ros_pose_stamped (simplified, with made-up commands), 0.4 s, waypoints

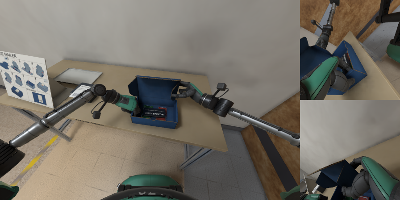R 514 -121 967, 14 97 -20, 99 -14 4, 53, tips 15 10 123, 24 77 125, 7 77 125, -10 40 66, -21 39 59. L 448 93 851, 20 -13 -97, 16 98 -10, 3, tips 15 -35 123, 24 -52 126, 8 -53 125, -11 -43 56, -22 -42 51. Base. Head 0 42. Camera 127 0 1315, 67 1 -74, 1 -100 0
right_pose: {position: {x: 0.5142, y: -0.1206, z: 0.9665}, orientation: {x: -0.577, y: -0.518, z: -0.485, w: 0.405}}
right_gripper: {position: 0.0527}
right_thumb: {thumb_x: 0.0154, thumb_y: 0.0097, thumb_z: 0.1234}
right_index: {index_x: 0.0236, index_y: 0.0773, index_z: 0.1253}
right_middle: {middle_x: 0.0066, middle_y: 0.0775, middle_z: 0.1252}
right_ring: {ring_x: -0.0100, ring_y: 0.0404, ring_z: 0.0660}
right_little: {little_x: -0.0215, little_y: 0.0388, little_z: 0.0594}
left_pose: {position: {x: 0.4480, y: 0.0930, z: 0.8511}, orientation: {x: 0.072, y: 0.990, z: -0.060, w: 0.107}}
left_gripper: {position: 0.0031}
left_thumb: {thumb_x: 0.0147, thumb_y: -0.0348, thumb_z: 0.1234}
left_index: {index_x: 0.0238, index_y: -0.0524, index_z: 0.1256}
left_middle: {middle_x: 0.0078, middle_y: -0.0533, middle_z: 0.1250}
left_ring: {ring_x: -0.0105, ring_y: -0.0432, ring_z: 0.0557}
left_little: {little_x: -0.0221, little_y: -0.0422, little_z: 0.0510}
base: {forward: 0.0000, left: 0.0000, turn_left: 0.000}
head: {pan: 0.007, tilt: 0.729}

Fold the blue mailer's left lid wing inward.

right_pose: {position: {x: 0.5108, y: -0.1210, z: 0.9657}, orientation: {x: -0.577, y: -0.518, z: -0.485, w: 0.405}}
right_gripper: {position: 0.0623}
right_thumb: {thumb_x: 0.0153, thumb_y: 0.0071, thumb_z: 0.1245}
right_index: {index_x: 0.0236, index_y: 0.0841, index_z: 0.1254}
right_middle: {middle_x: 0.0066, middle_y: 0.0843, middle_z: 0.1252}
right_ring: {ring_x: -0.0100, ring_y: 0.0405, ring_z: 0.0662}
right_little: {little_x: -0.0212, little_y: 0.0388, little_z: 0.0597}
left_pose: {position: {x: 0.4483, y: 0.0938, z: 0.8428}, orientation: {x: 0.075, y: 0.990, z: -0.058, w: 0.104}}
left_gripper: {position: 0.0000}
left_thumb: {thumb_x: 0.0193, thumb_y: -0.0688, thumb_z: 0.1065}
left_index: {index_x: 0.0178, index_y: -0.0289, index_z: 0.1130}
left_middle: {middle_x: 0.0058, middle_y: -0.0426, middle_z: 0.1194}
left_ring: {ring_x: -0.0102, ring_y: -0.0426, ring_z: 0.0558}
left_little: {little_x: -0.0217, little_y: -0.0422, little_z: 0.0511}
base: {forward: 0.0000, left: 0.0001, turn_left: 0.000}
head: {pan: 0.006, tilt: 0.729}
